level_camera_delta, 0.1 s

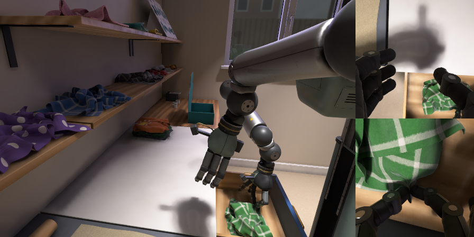R 335 599 708, -11 99 -3, -21 1 98, 0, tips 0 -15 143, 23 89 140, 0 2 146, -23 81 144. L 94 347 530, -31 95 5, 17 0 98, 50, tips 0 35 145, 23 -33 146, 0 -33 147, -23 -33 146. Base. Camera 1268, 1 32 95, 100 -2 0

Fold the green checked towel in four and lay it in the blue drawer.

R498476501500502501500t500529484i500501500m500459464r500498500 L500500500500500500499t500500500i500500500m500500500r500500500 B500500500
